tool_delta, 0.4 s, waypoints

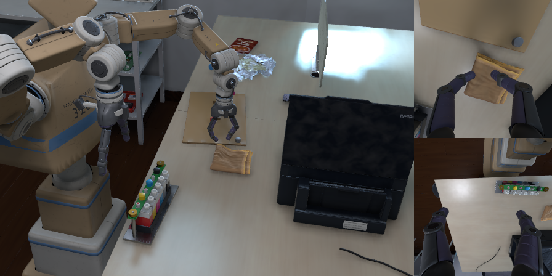R -207 708 1018, 0 100 0, 24 0 97, 126, tips 0 -74 146, 0 74 147. L 77 1022 1576, -1 100 0, 97 1 23, 29, tips 0 23 146, 0 -22 147. Base. Camera 1094, 1 55 84, 100 -2 0

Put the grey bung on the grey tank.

R500500500500500500500t500500500i500500500 L557580523499500460499t500500500i500500500 B500500500
